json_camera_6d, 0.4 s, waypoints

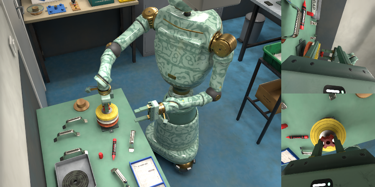R -191 78 1481, -1 72 69, -23 -67 70, 35. L -21 119 1422, -93 26 -26, 0 -72 -69, 60. Base. Camera 1220, 0 -72 -69
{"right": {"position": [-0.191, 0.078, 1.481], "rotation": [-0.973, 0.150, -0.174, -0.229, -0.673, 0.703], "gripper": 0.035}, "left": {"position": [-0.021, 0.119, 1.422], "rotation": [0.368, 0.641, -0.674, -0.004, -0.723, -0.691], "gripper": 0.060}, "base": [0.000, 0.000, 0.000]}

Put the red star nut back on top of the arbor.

{"right": {"position": [-0.190, 0.080, 1.482], "rotation": [-0.974, 0.147, -0.172, -0.226, -0.668, 0.709], "gripper": 0.060}, "left": {"position": [-0.021, 0.119, 1.422], "rotation": [0.360, 0.643, -0.676, -0.005, -0.723, -0.691], "gripper": 0.060}, "base": [0.000, 0.000, 0.000]}
